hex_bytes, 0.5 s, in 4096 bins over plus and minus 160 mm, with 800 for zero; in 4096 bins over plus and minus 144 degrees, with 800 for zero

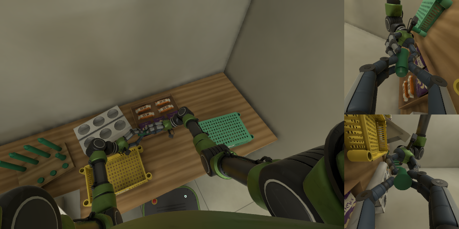R -137 813 364, -93 -6 -37, 9 -99 -8, 25, tips 0 -21 145, 12 21 146, -12 21 146. L -175 809 347, 78 12 61, 12 93 -33, 19, tips 0 20 145, 12 -16 146, -12 -15 146. Base. Camera 973, 0 86 51, 100 0 0

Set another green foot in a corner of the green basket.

800800800800800800F3D8008F17968007547C48007537C2800800800800800800BB98008DD82180073681C80070C82A800800800
